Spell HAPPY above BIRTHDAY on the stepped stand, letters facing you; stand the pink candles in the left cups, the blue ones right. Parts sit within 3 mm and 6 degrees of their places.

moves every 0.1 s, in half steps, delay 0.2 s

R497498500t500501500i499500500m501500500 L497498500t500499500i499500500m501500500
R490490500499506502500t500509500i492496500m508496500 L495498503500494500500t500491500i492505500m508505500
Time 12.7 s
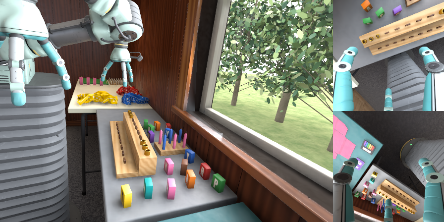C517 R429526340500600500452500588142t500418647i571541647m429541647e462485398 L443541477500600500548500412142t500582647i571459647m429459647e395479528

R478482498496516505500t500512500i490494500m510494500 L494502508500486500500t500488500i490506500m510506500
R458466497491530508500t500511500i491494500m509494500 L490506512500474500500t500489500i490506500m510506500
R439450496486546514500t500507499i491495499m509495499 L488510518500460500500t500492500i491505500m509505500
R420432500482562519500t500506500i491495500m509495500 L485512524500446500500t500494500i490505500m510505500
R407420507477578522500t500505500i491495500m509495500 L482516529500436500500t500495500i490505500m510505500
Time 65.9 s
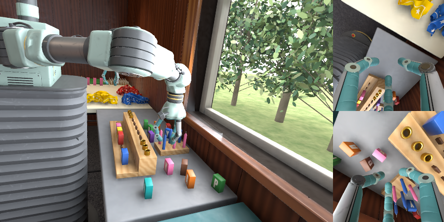C517 R509582415500600499450501587033t500481646i531518646m483510646e477505355 L412559560500600500520500598049t500533646i528483647m472483647e344506580

R572542456500514500500
R544536474
R521526486
R507514495500502497500
hold
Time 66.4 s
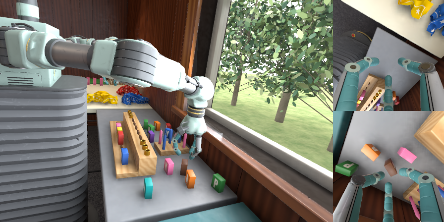C517 R526590406499600500460500591033t500481646i531518646m483510646e478511358 L412559560500600500520500598049t500533646i528483647m472483647e344506580

hold
hold
hold
R497510500502502501500
R496524499
R496534499
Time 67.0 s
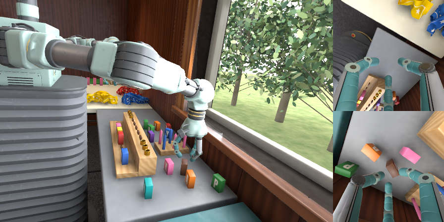C517 R527591405500600500460501592033t500481646i531518646m483510646e478512358 L412559560500600500520500598049t500533646i528483647m472483647e344506580

R497538497
R498534499
R498526499
hold
R498506499
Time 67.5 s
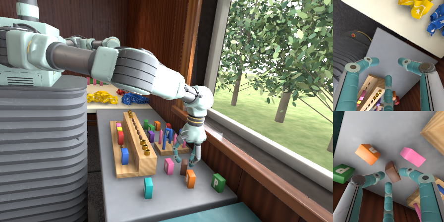C517 R526597405500600500461500592033t500481646i531518646m483510646e478516359 L412559560500600500520500598049t500533646i528483647m472483647e344506580

hold
hold
hold
Rt500505501i496498501m504498501
hold
Rt500504500m504498500
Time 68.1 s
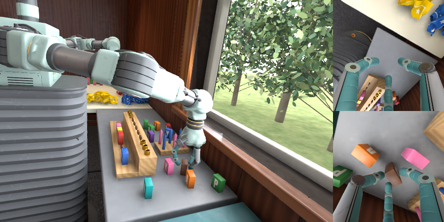C517 R526600405500600500461500592033t500482646i531518646m484510646e478517359 L412559560500600500520500598049t500533646i528483647m472483647e344506580

Ri496498501
Ri496498501
Ri495497500m501499500
Ri494496499
Ri494496499
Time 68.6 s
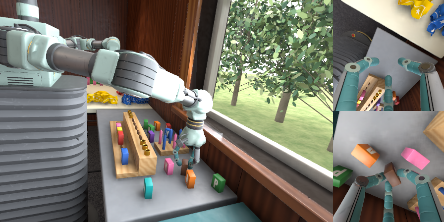C517 R526600405500600500461500592023t500486647i526515648m488507647e478517359 L412559560500600500520500598049t500533646i528483647m472483647e344506580

Rm502499499
Rm504500499
Rt500502500m505501498
Rt500502499
Rt500503499m505502498
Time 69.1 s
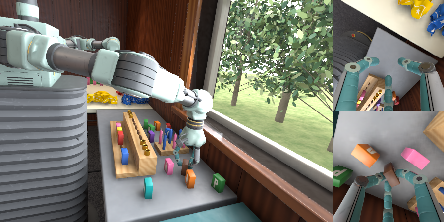C517 R526600405500600500461500592021t500486647i524514649m487506647e478517359 L412559560500600500520500598049t500533646i528483647m472483647e344506580

hold
R498494499
R497472500
R492446501
R474416507500494500500
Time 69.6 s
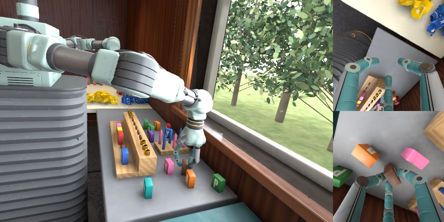C517 R526599405500600500461500592020t500487647i525514649m489508646e478517359 L412559560500600500520500598049t500533646i528483647m472483647e344506580

R450400516500486500500
R423400528500482500500
R403410537500480500500
R388426543499480502500
R381440545499478502500
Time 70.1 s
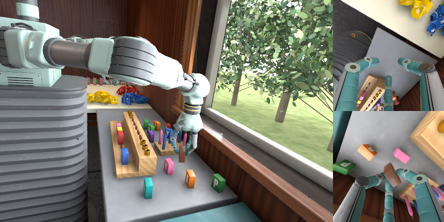C517 R519583409500600500455500589020t500487647i525514649m489508646e476506353 L412559560500600500520500598049t500533646i528483647m472483647e344506580

R374454547500478503500
R371464547500478503500e499472504
R368476547500478503500e505482517
R367486549500478503500e510488526
R367500549500480503500
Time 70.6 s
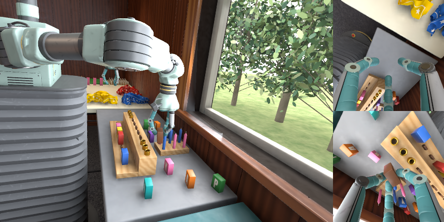C517 R495573418499600500442500582020t500487647i525514649m489508646e475500352 L412559560500600500520500598049t500533646i528483647m472483647e344506580

R370514549500480503500
R377540547500480503500
R390560540502480501500
R419574529502482501500
R446574518502486501500
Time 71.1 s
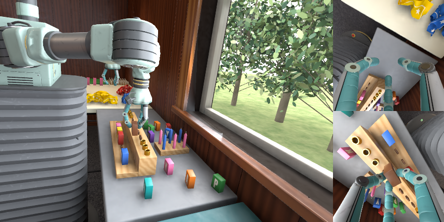C517 R469576428499600499431500573020t500487647i525514649m489508646e479503361 L412559560500600500520500598049t500533646i528483647m472483647e344506580

R472558508500490500500
R486538501
R496518499500498500500
hold
hold
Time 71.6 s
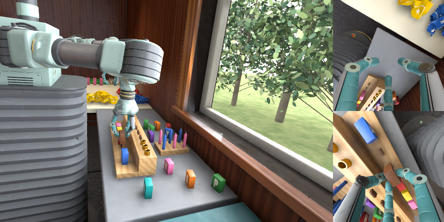C517 R461588431499600499426500567020t500487647i525514649m489508646e480510367 L412559560500600500520500598049t500533646i528483647m472483647e344506580

hold
hold
R499500494500502500500
R498502493501506498500
R498508493
R498512493
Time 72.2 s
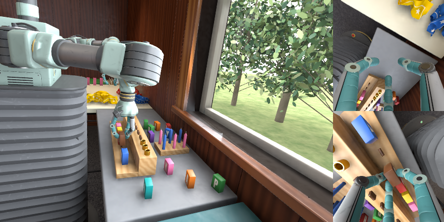C517 R461589431498600499426499568020t500487647i525514649m489508646e480512366 L412559560500600500520500598049t500533646i528483647m472483647e344506580

R498518496
R498522496
R498522499
R498520499
R498514499
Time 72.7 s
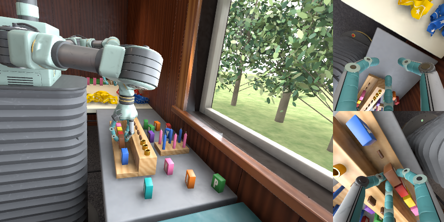C517 R461593431499600500427499569020t500487647i525514649m489508646e480514366 L412559560500600500520500598049t500533646i528483647m472483647e344506580

hold
hold
hold
Rt500494500i505503500m496502500
Rt500496499
Rt500495499
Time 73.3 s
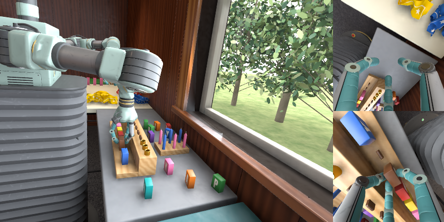C517 R461594431499600500427499569020t500487646i525514649m489507646e480516366 L412559560500600500520500598049t500533646i528483647m472483647e344506580

Rt500496500i504502500m497503500
Rt500498501i501501500m498502500
Rt500500501m499501500
hold
Rt500501500i499499500
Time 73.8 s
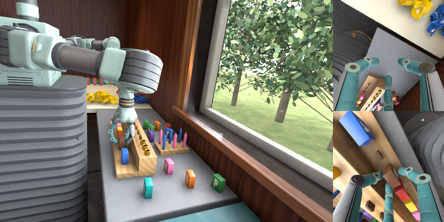C517 R460595431499600500427499569033t500481647i531517649m484511646e480516366 L412559560500600500520500598049t500533646i528483647m472483647e344506580

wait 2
R498476499
R498454499e502464501
R500436500
R504432495
R525434482i501501499
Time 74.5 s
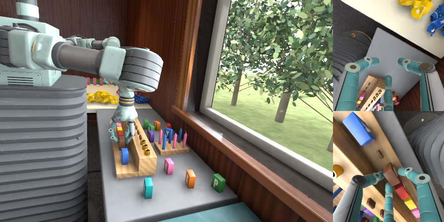C517 R461591431499600500427499569031t500482647i530516649m484511646e480512366 L412559560500600500520500598049t500533646i528483647m472483647e344506580

R552440465500502500500t500499500i502502499m499499501
R583454446500506500500i502502499
R601470433500506500500i501501498
R615484426500506500500
R620494422500506500500
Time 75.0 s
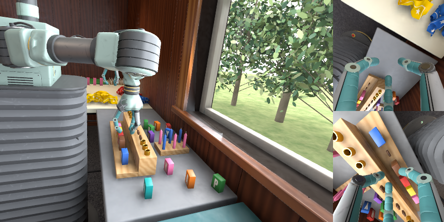C517 R469580426499600500428500570034t500481647i531518648m483510647e477504356 L412559560500600500520500598049t500533646i528483647m472483647e344506580

R621500421501506498500
R621504421500506497500
R621508421500506497500
R621512421498508499500e493502486
R620516422498508499500e498506496
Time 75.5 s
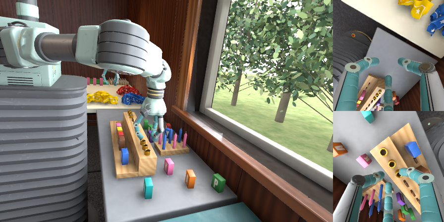C517 R493579411499600500431499573034t500481647i531518646m483510647e472504345 L412559560500600500520500598049t500533646i528483647m472483647e344506580

R620520422500508497500e503510505
R619526424500506497500
R613532425500506497500
R596538436
R573542451500504497500
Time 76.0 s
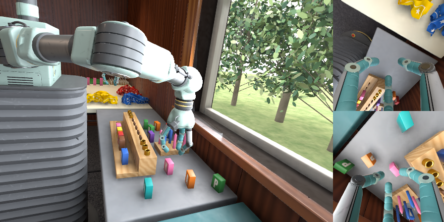C517 R515583397499600500435499576034t500481647i531518646m483510647e472505345 L412559560500600500520500598049t500533646i528483647m472483647e344506580

R545536470
R521526484
R505514494
hold
R498500499500500500500
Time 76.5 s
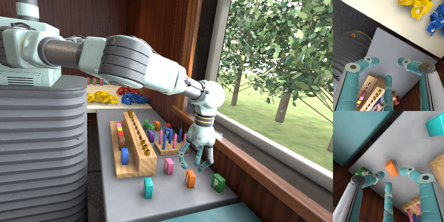C517 R530591388500600500437500577034t500481647i531518646m483510647e474511349 L412559560500600500520500598049t500533646i528483647m472483647e344506580

hold
hold
hold
R497500503
R496506505
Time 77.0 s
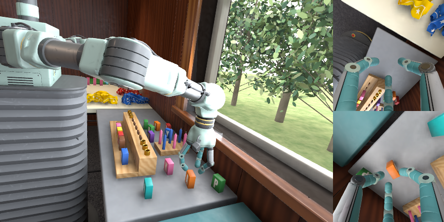C517 R530591388500600500437500577034t500481647i531518646m483510647e475511350 L412559560500600500520500598049t500533646i528483647m472483647e344506580

R496514505
R497520500
R498528499
R498532499
R498530499
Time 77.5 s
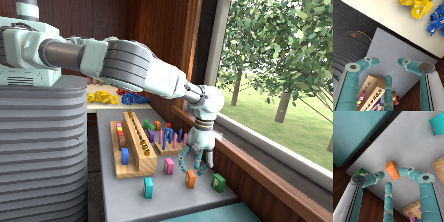C517 R530595389500600500437500577034t500481647i531518646m483510647e475513350 L412559560500600500520500598049t500533646i528483647m472483647e344506580

R497524500
R497514500
hold
hold
hold
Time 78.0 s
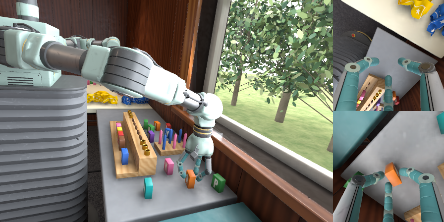C517 R530599389500600500437500577034t500481647i531518646m483510647e475515351 L412559560500600500520500598049t500533646i528483647m472483647e344506580

hold
Rt500506500i496498501m504498500
hold
Rt500504500m504497500
Ri496498501
Ri496498501
Ri495497500
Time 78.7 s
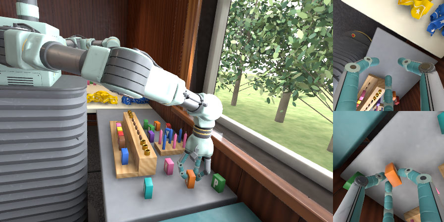C517 R530600389500600500437500577024t500486647i528516647m487507647e475516351 L412559560500600500520500598049t500533646i528483647m472483647e344506580

Ri494497499
Ri494496499
Rt500501500m502501499
Rm503502499
Rt500502499m504503498
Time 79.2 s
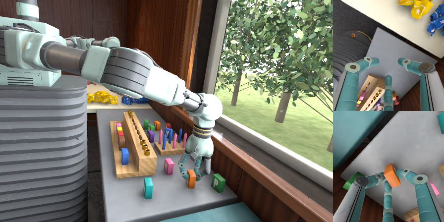C517 R530600389500600500437500577021t500486647i524514648m487506647e475516351 L412559560500600500520500598049t500533646i528483647m472483647e344506580

Rt500502499m504503498
Rt500502499m505503498
hold
R498494499
R498478499
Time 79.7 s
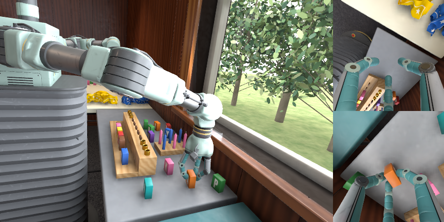C517 R530600389500600500437500577021t500487646i525514649m489508646e475516351 L412559560500600500520500598049t500533646i528483647m472483647e344506580

R493458502
R471436510
R444422524500498500500
R418416534500496500500
R403416542500494500500
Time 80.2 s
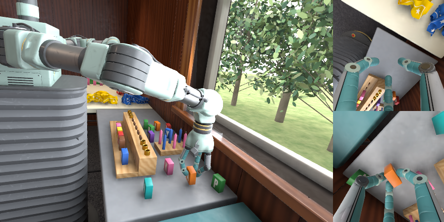C517 R528593390500600500437500577021t500487646i525514649m489509646e474511348 L412559560500600500520500598049t500533646i528483647m472483647e344506580

R394422545500492503500
R388426548500492503500
R384432550500492503500
R383436552499492502500e491460492
R380444552499492502500
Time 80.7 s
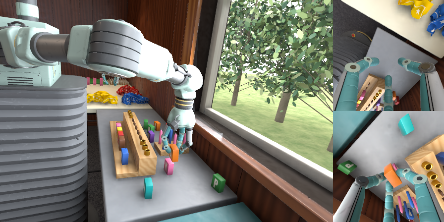C517 R509578399500600500433500574021t500487646i525514649m489509646e470502341 L412559560500600500520500598049t500533646i528483647m472483647e344506580

R377452552500492503500
R375464555500492503500
R375478555
R379508553502494501500
R386538549502492501500
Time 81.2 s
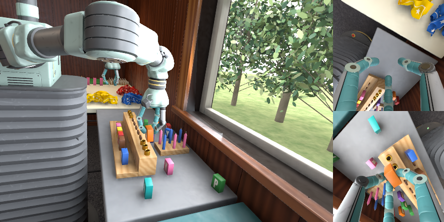C517 R487569408499600499430500571021t500487646i525514649m489509646e469497342 L412559560500600500520500598049t500533646i528483647m472483647e344506580

R410570538500492503500
R437592526500492503500
R465592515
R482580506e512548520
R493554499e507530511 Le506496499
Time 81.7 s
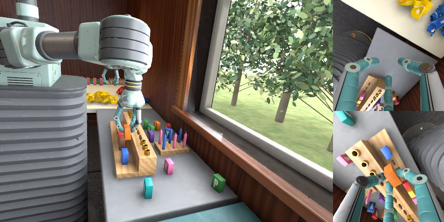C517 R467579418498600499426499567021t500487646i525514649m489509646e475505351 L412559560500600500520500598049t500533646i528483647m472483647e344506580

R497534497
hold
hold
hold
hold
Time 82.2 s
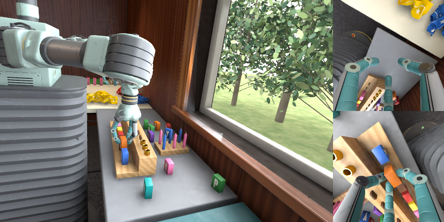C517 R465588418498600499426499567021t500487646i525514649m489509646e476509352 L412559560500600500520500598049t500533646i528483647m472483647e344506580

hold
R498500496500506500500
R495504493500512497500
R495508493
R497512495
R500518497
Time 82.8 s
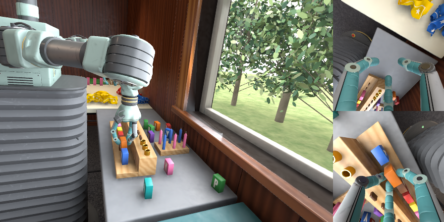C517 R465589418499600499428499569021t500487646i525514649m489509646e475510352 L412559560500600500520500598049t500533646i528483647m472483647e344506580

R498522499
R498524499
R498522499
hold
hold
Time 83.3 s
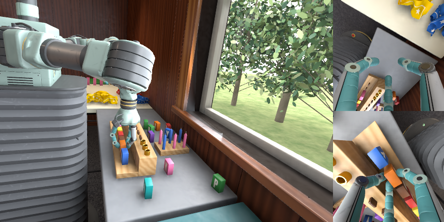C517 R465593418499600499429500571021t500487646i525514649m489509646e476513352 L412559560500600500520500598049t500533646i528483647m472483647e344506580

hold
hold
Rt500495499i505503500m496502500
hold
Rt500495499
Rt500496501i503502500m496503500
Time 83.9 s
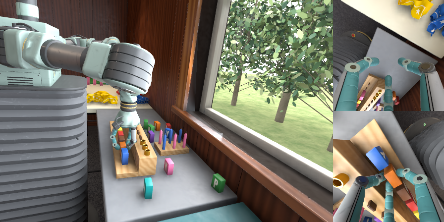C517 R465595418499600499429500570025t500485646i527515649m488509645e476514352 L412559560500600500520500598049t500533646i528483647m472483647e344506580

Rt500499501i501501500m498502500
Rm499501500
hold
Rm500499500
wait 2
R498478499
R498458499
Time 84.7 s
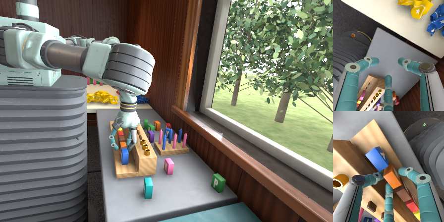C517 R465595418499600499429500571033t500481646i530517649m484511645e476514352 L412559560500600500520500598049t500533646i528483647m472483647e344506580

R498440499
R501432496
R513430477i500500499
R530434454500502500500m500499501
R548448423i501501499e455462422
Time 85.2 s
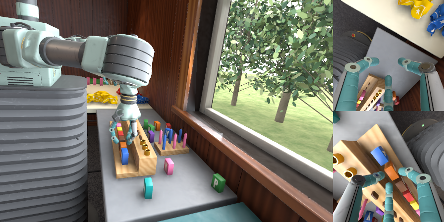C517 R465585417499600499429500570032t500482646i530517649m484511645e475508350 L412559560500600500520500598049t500533646i528483647m472483647e344506580

R563464401i501501499
R570482386500502500500t500499500m500499500
R575496380500504500500i500500499
R575508380
R575518380
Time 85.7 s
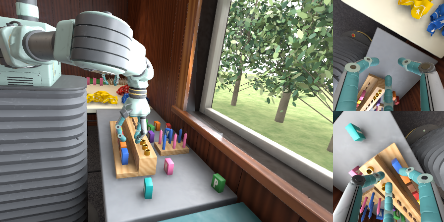C517 R478578399499600500430500572033t500481646i531518647m484510646e464503332 L412559560500600500520500598049t500533646i528483647m472483647e344506580

R572532383501502498500
R568544388
R555554411500502497500e475520474
R538558435e490518490
R522548464498502499500e502510501
